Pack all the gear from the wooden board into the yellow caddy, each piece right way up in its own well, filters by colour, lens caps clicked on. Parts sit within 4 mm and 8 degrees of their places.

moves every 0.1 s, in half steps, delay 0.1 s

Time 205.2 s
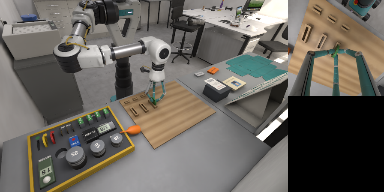C540 R517637406500600501584499554009t500488700i508506700m491506700e427568390

Rm505497500
Rm505497500
Rt500505498i494496498m504497498
Rt500511495i485491494m510493494
Rt500517494i479488491m516489491
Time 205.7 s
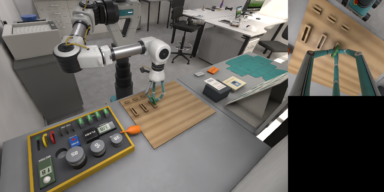C540 R517637406500600501584499554005t500487699i507504699m496504700e426568390

Rt500517494i482488491m517487491
R502488502m517487491
R500472502
R498450500t500515495
R492432498
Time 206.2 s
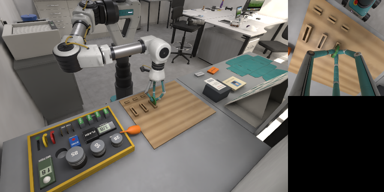C540 R517634406500600501584499554002t500489699i504504699m496504699e426566389

R470420484
R434420463
R397430441t500516494i484487492m516486491
R371452425
R359470418e350472518
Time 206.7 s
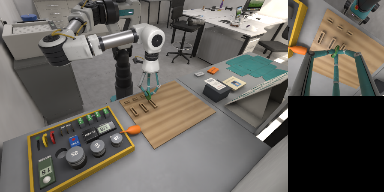C540 R505621399501600500584499554002t500489699i504503699m496503699e417560388

R355484416
R353490416
R351494416
R351494416500498502500
R351494416
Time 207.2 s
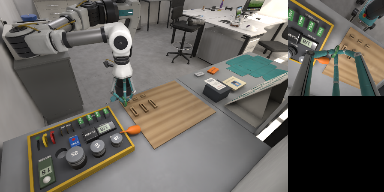C540 R472618380501600501584499554002t500489699i504503699m496503699e382555396

R353492414t500515495i485486492m515485491
R353494414e399480561
R353494414
R351492416
R351494416
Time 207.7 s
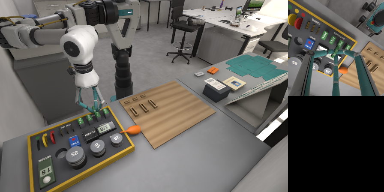C540 R445617364501600501584499555002t500488699i504503699m496502699e366553406

R351494416
R351494414
R351494414
R353498416
R359506420t500516494i486487493m514485492
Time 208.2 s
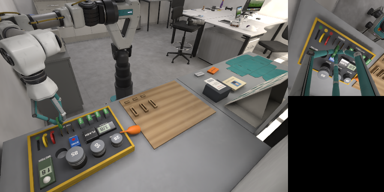C540 R414617346501600501583498555002t500488699i504502699m496502699e355551415

R381520435498498502500
R420538457
R456552476
R482556492
R494546498i488487493
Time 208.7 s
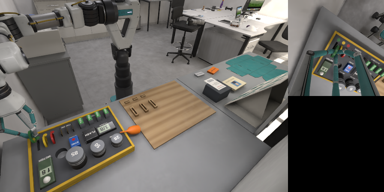C540 R395624335501600501583499556002t500487699i504502699m496501699e353551417

R500526502498500500500
hold
hold
R502498504
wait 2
R504500504498500502500
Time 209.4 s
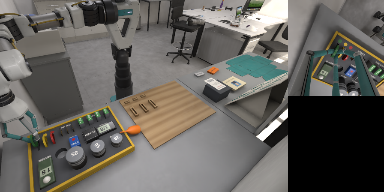C540 R395629335500600500583499556002t500487699i504502699m496501698e353552417

R508504504496500506500
R508508504
R508510504496500504500t499518493i489487493m513486492
R504510504
R502510504
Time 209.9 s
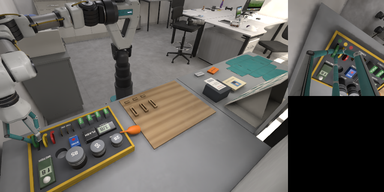C540 R396630335498600499583502556002t500487699i504502699m496501698e353553417

R500510504
R500512504
R500512502
R502512502
R502510502t499518494i490487494m512485493e504498496
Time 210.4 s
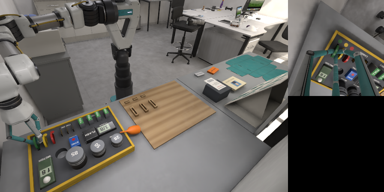C540 R396633335498600498583503556002t500487699i505502699m496501698e353553417

R502510504
R502510504
R500510504
hold
R500502504
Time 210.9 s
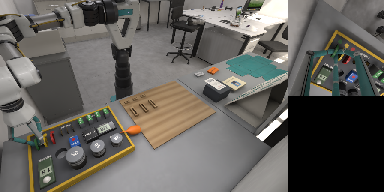C540 R396636335498600498583503556002t500487699i505501699m496501699e353553417

hold
hold
Rt499514495i493490495m509489494
R502496502t500505499i498497499m503496499
Rt500499500i501500500m499500500
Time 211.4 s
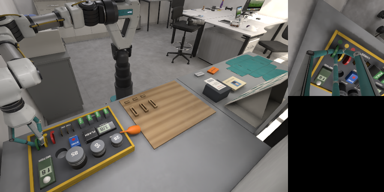C540 R396637335498600498583503556003t500487699i505501699m496501699e353553417

R502494502t500499500i501500500m499501500
R500478502t500499500i501501500m498501500
R500458504t500499500i502501500m498501500
R504438504t500496500i506503500m494503500
R516430506502504500500t500498500i506503500m494503500
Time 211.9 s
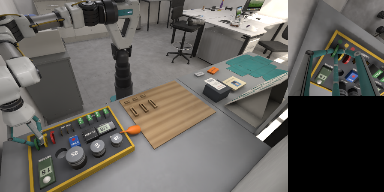C540 R396634335498600498583503556008t500484700i507503699m493503699e353553417

R550436513506516500500t500493500i509506500m491506500
R592450521512530500500t500489500i511507500m489507500
R630466531516542498500t500485499i514509500m486509500
R652480534518550498500t500487500i512508501m487508501e573508439
R662488538520554496500t500494500i508505500m492505500
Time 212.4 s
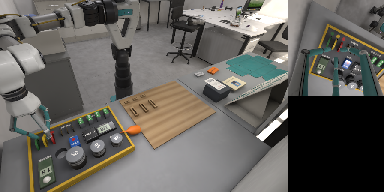C540 R411623338499600505591499541046t500467699i525514699m476514699e361553410

R666492540520556494500t500500501
R666494540520556492500t500502500
R666496542518556492500
R664496542518556490500e572510461
R664496542516556488500
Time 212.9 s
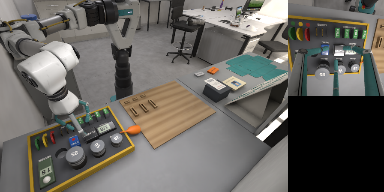C540 R442622345506599516600493506056t500465700i530517699m470517699e374555401

R662496542514558486500
R663500544514556484500
R657508544512554484500
R644516540512550484500e546522485
R606528531508538488500
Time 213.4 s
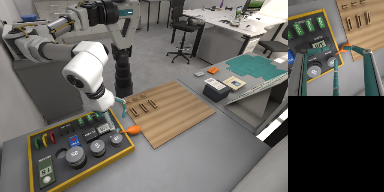C540 R476622353522595520593485467056t500465700i530517699m470517699e387558395

R564538519504524492500
R530532512
hold
hold
hold
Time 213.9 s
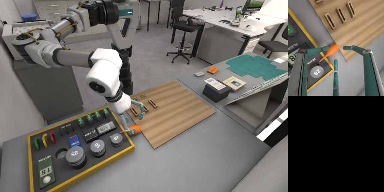C540 R491628357530593519585482451056t500465700i530517699m470517699e392561393

hold
hold
hold
R498508502
R498522502
R498538502
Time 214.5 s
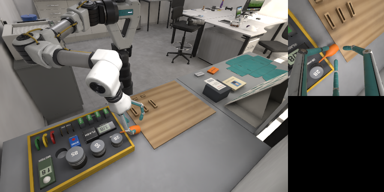C540 R491629357531593519585482451056t500465700i530517699m470517699e391561394

R500548502t500503500i498499500m502499500
R500546502t500505500i496498500m504498500
R500540504500500500500t500505500
R500524502t500505500i496498500m504498500
R500512504t500505500i496498500m504498500
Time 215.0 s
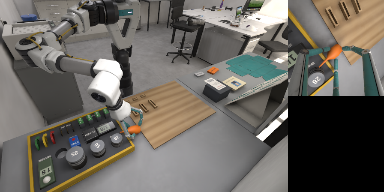C540 R491638357531593519585482451047t500471700i526515699m474515699e392565394

Rt500505500i496498500m504498500
R500500504t500500499i496498500m499500500
Rt500504499i495497499m505496499
Rt500511497i488492496m513491496
Rt500512497i486491495m516490495
Rt500512497i485491495m516490495
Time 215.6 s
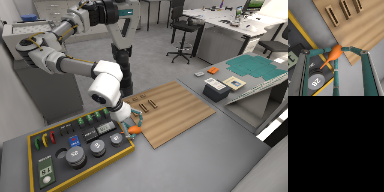C540 R491639357531593519585482451040t500475699i523514699m477514699e392566394

Rt500513496i484491495m517489494
Rt500514496i483490495m518487494
Rt500515496i482490495m519486493
hold
R500492502m519484493
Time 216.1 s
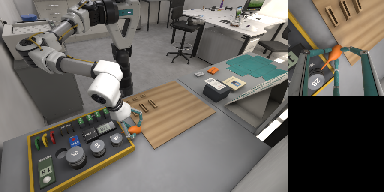C540 R491639357531593519585482451037t500476698i521512698m478515699e392566394

R500478502
R500460502
R504446504498500504500t500515496i487493496m520483493
R516446516490500516500
R534460532478500534500e556470479
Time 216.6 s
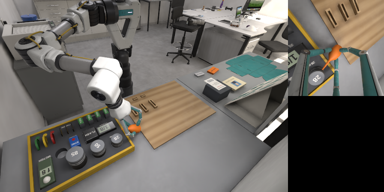C540 R491635357531593519585482451034t500476698i517510698m478514699e391564394

R551478547467498550500e592472473
R561488557457500562500i488494496m519482492e630472471
R565494559453500567500e656480476
R567498561451500569500e680476486
R565502559453500567500i489494496m518483492e692462498
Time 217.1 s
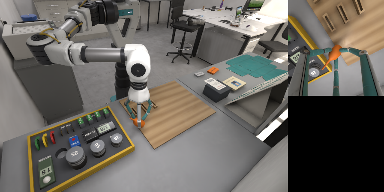C540 R498631364498600498588501453034t500476698i517511698m477514699e411559389

R561508557455500565500e696448514
R546516543463500552500e668448524
R528526528474500532500t499515496m518482492e612458523
R512526512e562466515
Rt499515496i490494497e524476506
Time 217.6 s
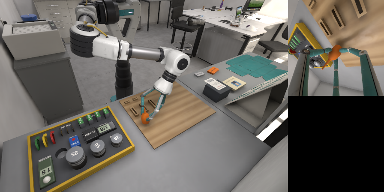C540 R506633372459587472583523449035t500476698i517511698m477514699e446550391

R498508502
hold
Rt499515496i492494497
hold
hold
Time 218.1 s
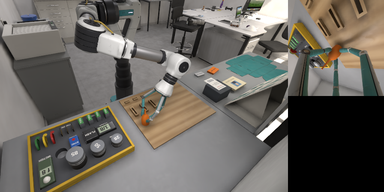C540 R506636372457585470583523449035t500476698i517511698m477513699e449547391

R502500504500500502500t499515496i492495498
R502504504498500506500
R502506504498500508500
R502508504496500508500t499515496i493495498m518482492
R502508502
R502508504498500504500
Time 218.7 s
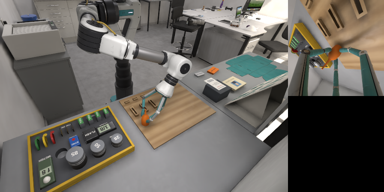C540 R506637372454584469582526449035t500476698i517511698m477513699e452548392

R502506502
hold
R500496502
Rt499515496i494496498m518481492
hold
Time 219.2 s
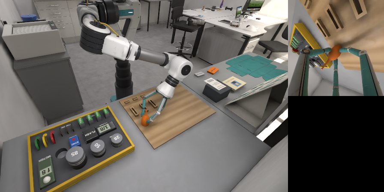C540 R507637372453582469581527448035t500475698i517510698m476513699e453549393

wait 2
R500498502
Rt499512497i496497498m514486494
Rt500504499i499499499m505495498
R500496502t500499500i501500500m499500500e506486502
Rt500499500i501501500m499500500
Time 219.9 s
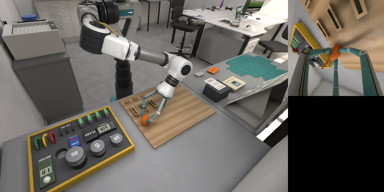C540 R506637372453583469581527449036t500475699i517511698m476513699e453548392

Rt500498500i502501500m499500500
Rt500498500i502501500m498501500
R500496502500500498500t500494500i507504501m495503500
R498496500506500490500t500494500i509505501m495503500
R494494496514502480500i508504501m498502500
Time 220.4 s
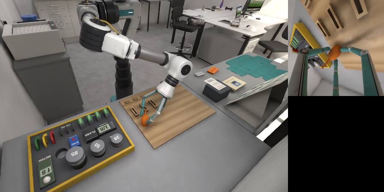C540 R506637372453583469582527449048t500469699i523514698m471516699e454546393

R490494494520502472500t500498501
R486494492524502466500i502501501
R486496492526502462500
R486496492526502462500i501500500
R486496492526502462500
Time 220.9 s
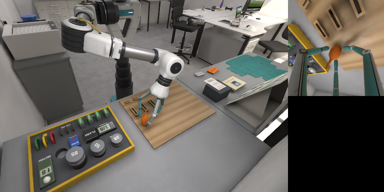C540 R506638371472594482585516451056t500465700i529517700m470517699e439546389

R488496492524502462500
R488496490524502462500
R488496492520502466500e416512501
R492496494514500478500
R496498500508500488500
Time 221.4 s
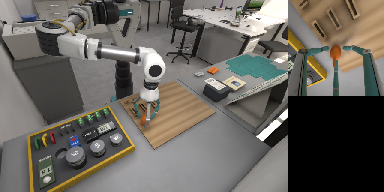C540 R504638370497600498587501451056t500465700i530517699m470517699e419549387

hold
hold
hold
R502498504t500503499i498499500m502499500
Rt500506499i496498500m504498500
Rt500505500
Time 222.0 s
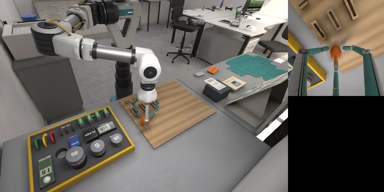C540 R505638370501600500587500451051t500469699i528516699m472516699e415549388

Rt500504500i496498500m504498500
Rt500504500i496498500m504498500
Rt500504500i496498500m504498500
Rt500504500i496498500m504498500
Rt500499500i496498500m504498500
Rt500502499i497498499m503498499
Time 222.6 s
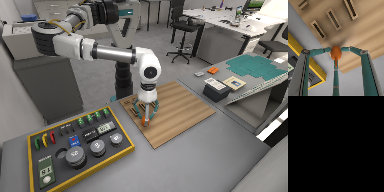C540 R505638370501600500587500451039t500474699i522513700m477513699e415549388

Rt500509498i489494497m511494497
Rt500516496i482490494m518490494
Rt500517495i480488493m520488493
R500486504
R500466502t500514496i480488493
R492432498500504500500m520488493
R478398492500512500500
R454380479500524500500e452448507
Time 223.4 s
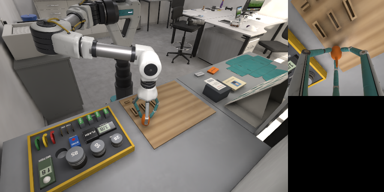C540 R504634370501600500587500451036t500477698i521513699m479513699e415548388

R424382461500540500500e428446513
R393406445500556500500
R371436433502568500500
R357466430502576500500
R351486426502578502500
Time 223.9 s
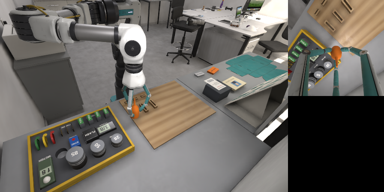C540 R488613362501600500569499428036t500477698i521513699m479513699e400539390

R351494424500580502500e404508533
R351496424500580502500e412504535
R351496424500580502500e424504533
R349498424500580500500e430508533
R349502424500580500500e436510533
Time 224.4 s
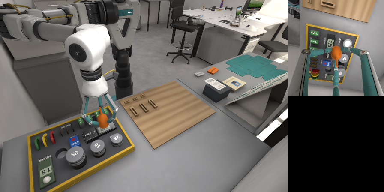C540 R458612346501600501520500402036t500477698i521513699m479513699e381540397

R349506424500580500500
R359518430500574502500
R375538437500566502500
R405554453498550502500
R442564473498532502500
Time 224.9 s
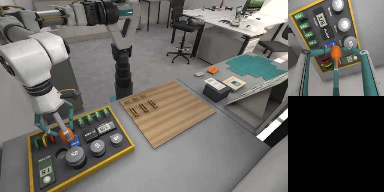C540 R428615330502600501466502406036t500477698i521513699m479513699e370542403

R474566488
R492562498
R500546502
R500528504
hold
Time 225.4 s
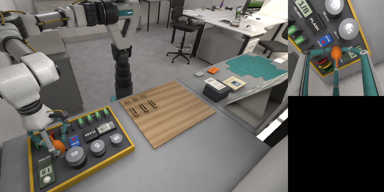C540 R421628326501600500453501412036t500477698i521513699m479513699e369547403

Ri480487493m520489493
hold
hold
hold
R502500504498500500500e500496502
R502502504496500500500
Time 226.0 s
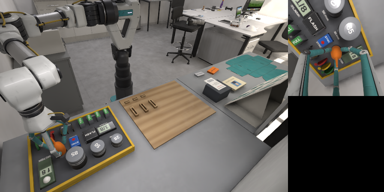C540 R421630326501600500454501411036t500477698i521512699m479513699e369547403

R502506504
R500508502
R500510502
R502508502
R502508504
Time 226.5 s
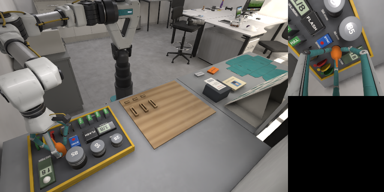C540 R421632326501600499454499411036t500477698i521512699m479513699e369547404

R502508504t500513497i479488492m520488493
R500510504
R500510502
R500510502
R502508502
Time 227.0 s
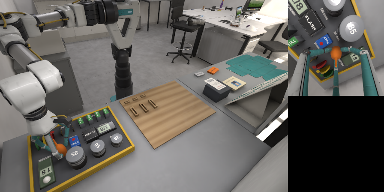C540 R421635326501600498454499411036t500476699i521512699m479512699e369548404

R502508504
R502508504
hold
hold
hold
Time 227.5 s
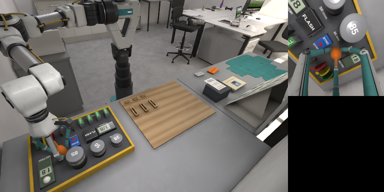C540 R421637326501600498454499411036t500476699i521512699m479512699e369548403

hold
Rt500507498i490494497m510494497
Rt500499500i500500501m500500501
Ri501500500m499500500
R500492504t500499500i501501500m499501500
R500478504t500498500i501501499m499501499
